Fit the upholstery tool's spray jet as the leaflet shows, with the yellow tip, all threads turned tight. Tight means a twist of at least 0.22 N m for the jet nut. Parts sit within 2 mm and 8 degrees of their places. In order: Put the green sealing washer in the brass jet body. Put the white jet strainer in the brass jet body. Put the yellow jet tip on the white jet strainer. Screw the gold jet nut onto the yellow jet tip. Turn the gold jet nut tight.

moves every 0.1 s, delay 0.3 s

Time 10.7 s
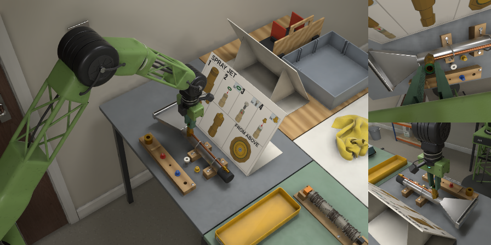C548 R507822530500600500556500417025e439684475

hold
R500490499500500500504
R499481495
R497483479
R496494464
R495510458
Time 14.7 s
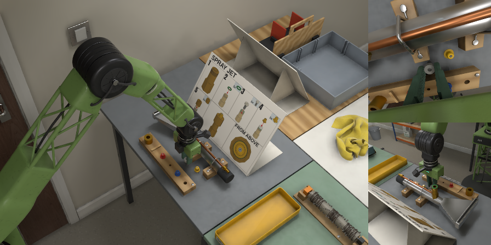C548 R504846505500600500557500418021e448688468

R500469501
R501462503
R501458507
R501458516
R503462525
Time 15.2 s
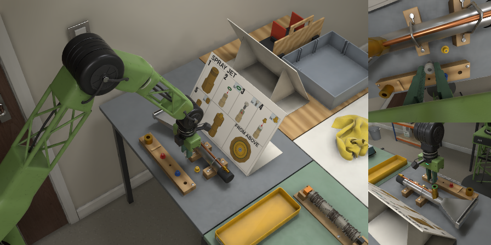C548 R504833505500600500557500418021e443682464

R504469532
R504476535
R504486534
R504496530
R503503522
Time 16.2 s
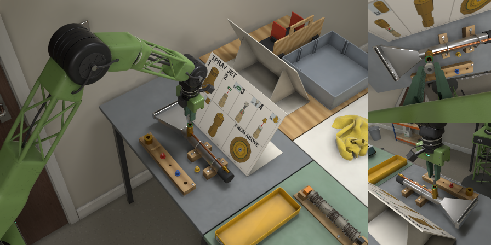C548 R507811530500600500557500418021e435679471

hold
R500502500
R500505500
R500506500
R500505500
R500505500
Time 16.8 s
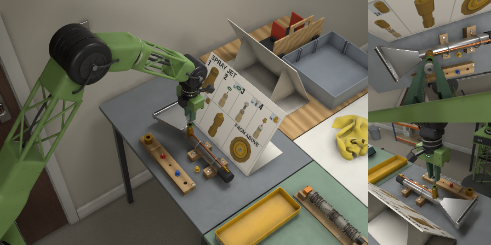C548 R507812530500600500557500418021e435679472

R500507500
R500510500
R500511500
R500510500
R500509500
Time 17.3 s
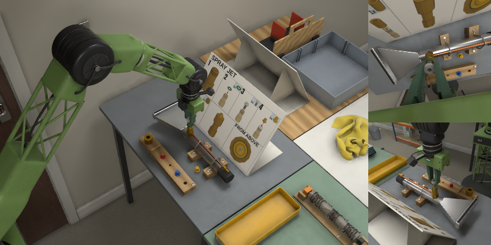C548 R507816530500600500557500418021e436681473

R500508500
R500506500
R500503500
hold
hold
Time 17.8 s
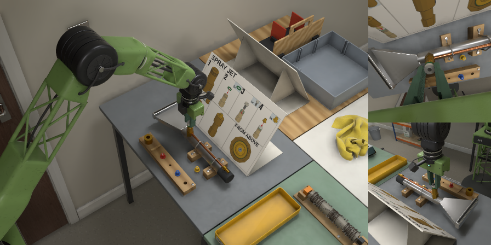C548 R507821530500600500557500418021e438683474

R500501500500500500510
hold
hold
hold
hold
hold
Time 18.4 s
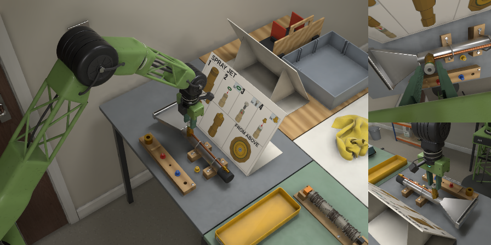C548 R507821530500600500557500418031e438683474

R500490500
R501481498500502500496
R502480487500507500500
R505486475500513500500
R507496467500516500500
R507507465500516500500
R508517467500517501500
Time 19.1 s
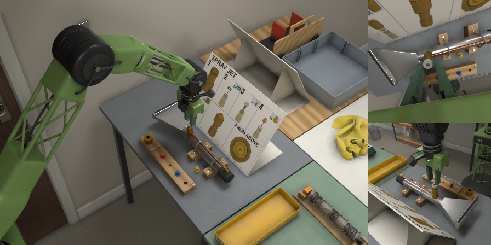C548 R507815528500600500553500415027e436680471

R506520468500517500500
R506524470499516500500
R506526472499516500500
R505529477500516500500
R503529482500515500500
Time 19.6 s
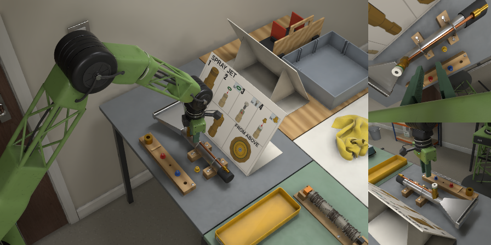C548 R511820509500600500524500403027e440678462

R502524488500510500500
R502518493500505500500
R500509497
R500503499
hold
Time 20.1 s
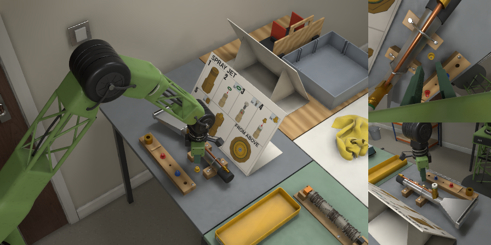C548 R513835498500600500496500400027e449683459

hold
R500505500
R500511500
R501516500
R501516499
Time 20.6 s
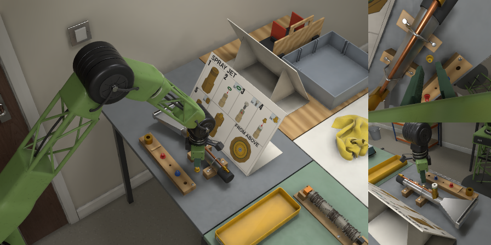C548 R513837497500600500495500400027e450685460

R500515499
R500513500
R500510501
R500509500
R500507500
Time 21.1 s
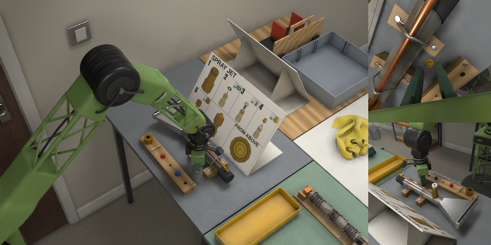C548 R513845497500600500495500400027e454689462

R500505500
hold
hold
R500500500500500500482
hold
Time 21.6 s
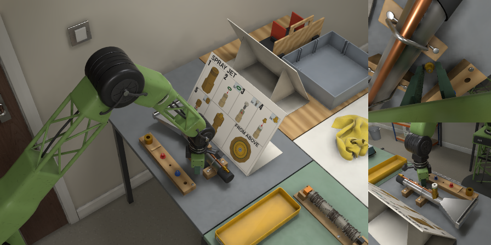C548 R513850497500600500495500400027e456692463

hold
hold
hold
hold
R500491500500500500496
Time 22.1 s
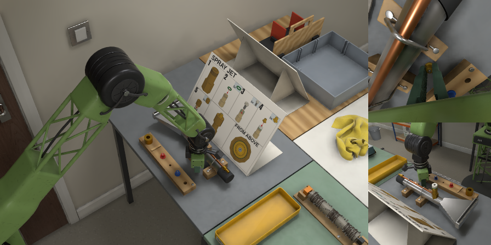C548 R513850497500600500495500400013e456692463

R500481500500499500500
R500470500500494500500
R500464501500489500500
R498457507500485500500
R497455516500483500500
R494460527499482500500
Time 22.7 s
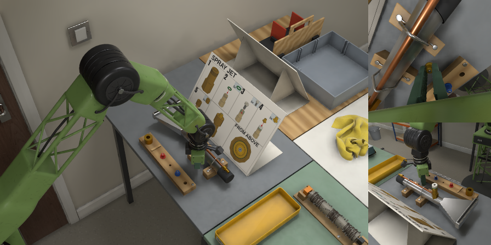C548 R513842497500600500499500400013e452687461

R493465535500482500500
R492471540500483500500
R491474541500483500500
R491483540500484501500
R492493535500487501500
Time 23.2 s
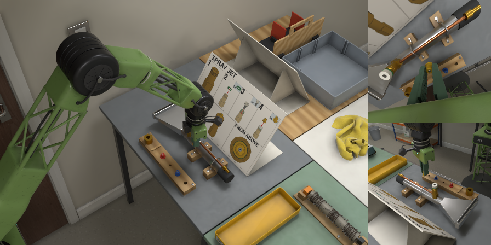C548 R511819508500600500531500405013e440678461

R495502527500491500500
R496504517501494500500
R498504508
hold
hold
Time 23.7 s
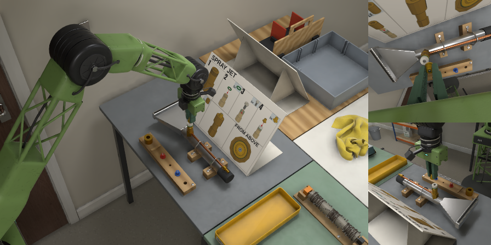C548 R507812528500600499555499416013e435679471

hold
hold
R500503500
R500506500
R500507500
R500505500
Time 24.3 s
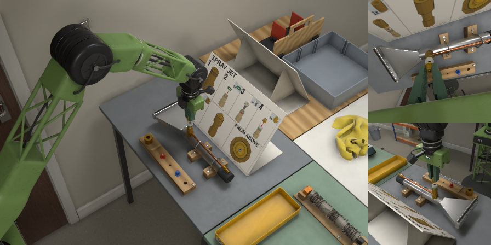C548 R507813530499600500557500418013e436680472

R500505500
R500507500
R500507500
R500505500
hold
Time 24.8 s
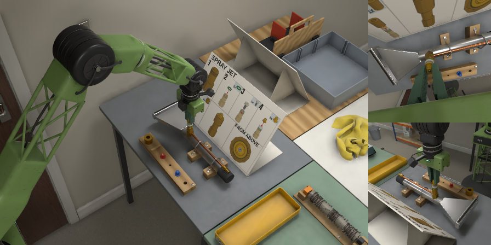C548 R507816530499600500557500418013e437681473

hold
R500501500500500500510
R500501500500500500508
hold
hold
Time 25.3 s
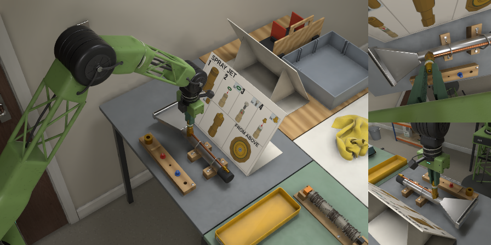C548 R507818530499600500557500418013e437682473

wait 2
R500490500500500500527
R498480500500499500500
R487477499500493499500
R475482499500486500500
R465494500500483500500
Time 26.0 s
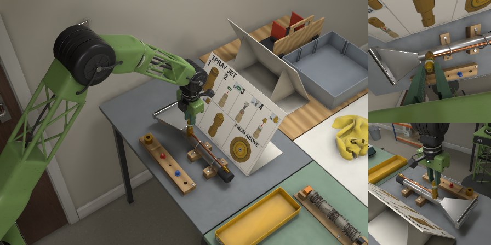C548 R507815530499600500557500418025e437681473

R460508499499483500500
R460519499499483500500
R463523499500483500500
R464526499500482501500
R465527499500482501500
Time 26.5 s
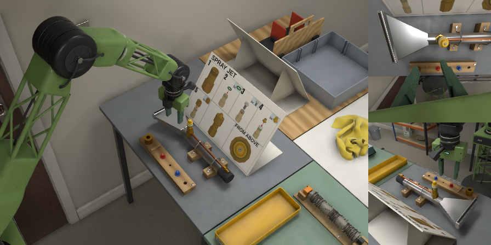C548 R490812530500600500577499436048e426673471

R468526499500484500500
R471524499500486500500
R478521499500490501500
R486516499500495501500
R493508500
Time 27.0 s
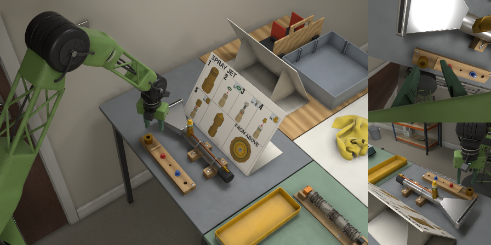C548 R471827530500600500594500465048e421673477

hold
R500500500500500500500
hold
R500501500
R500507499
R500514499
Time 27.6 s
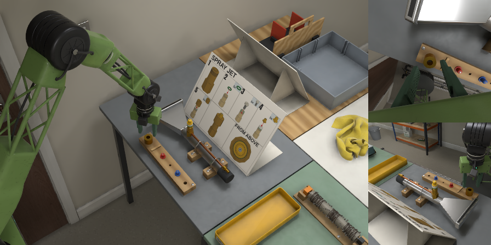C548 R465832530500600500596500472048e420675480

R500517499
R500515499
R500512500
R500511501
R500509500
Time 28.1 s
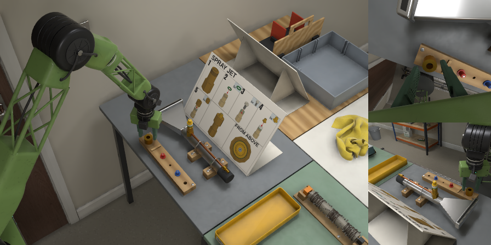C548 R465838529500600500596500472048e422678483

R500506500
hold
hold
R500500500500499500460
R500500500500499500460
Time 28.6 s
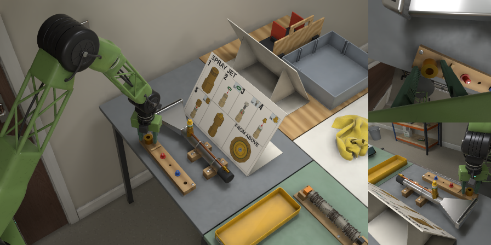C548 R465843529500600500596500472048e425681485

R500500500500500500460
R500500500500500500463
hold
hold
hold
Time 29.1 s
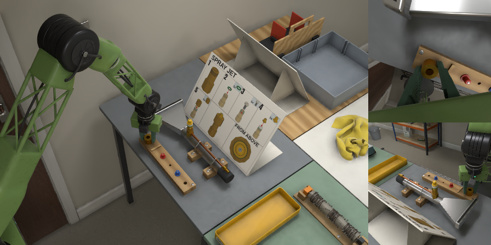C548 R465843529500600500596500472034e425681485

hold
R500492500
R501482500
R502473500500495500500
R505468500500489500500
R513465500500486500500
R523466500500484500500
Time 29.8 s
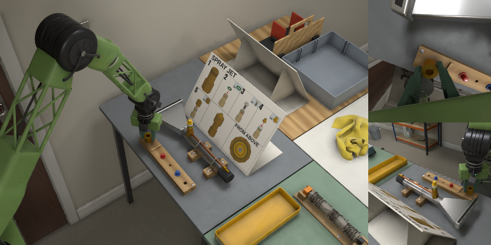C548 R465839529500600500596500473034e423679483

R531471502500484500500
R534474501500484500500
R535475502500483500500
R536476502500483500500
R537478502500483500500
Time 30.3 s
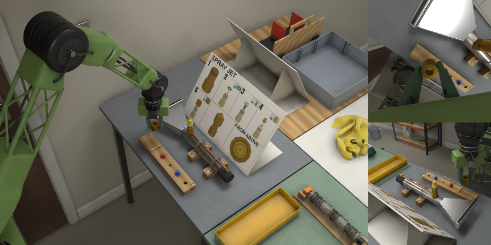C548 R475821529500600500600500499034e421672475

R538482501500484499500
R537490501500485499500
R533497502500487500500
R525504501500491500500
R514507500500495499500
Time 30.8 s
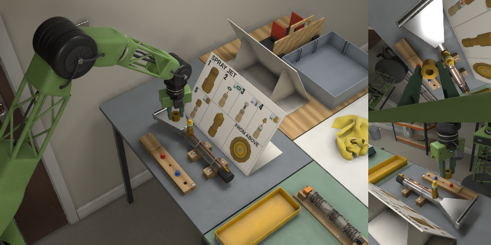C548 R495809530500600500595500531034e427674470

R506504500
hold
R500500500
hold
R500501500
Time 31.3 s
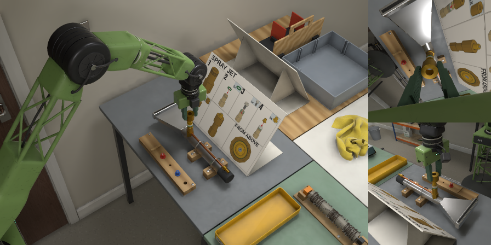C548 R507810530500600500589500545034e434679471

R500503500
R500505500
R500506500
R500506500
R500508500
R500510500
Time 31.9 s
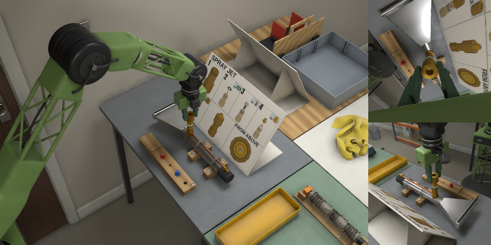C548 R507811530500600500589500545034e435679472

R500511500
R500511500
R500510500
R500508500
R500506500
